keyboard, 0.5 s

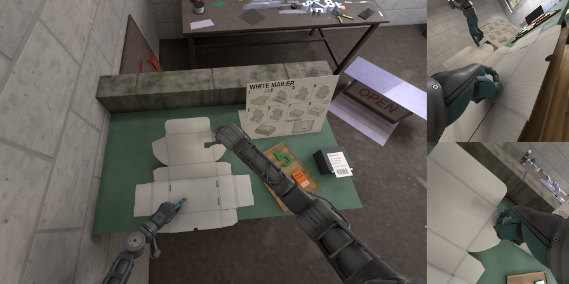R 38 751 323, 4 98 -19, -12 20 97, 0, tips 33 78 94, 29 113 121, 6 40 64, -10 38 59. L -179 891 57, 18 93 31, -54 35 -77, 0, tips 33 -78 95, 29 -110 121, 6 -40 64, -10 -38 59. Base. Head -5 66. Camera 1738, 0 91 41, 100 0 0

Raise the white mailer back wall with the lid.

R> d21 r49 s53 i2 q16 j1 index 0 -2 1 L> index 0 1 0
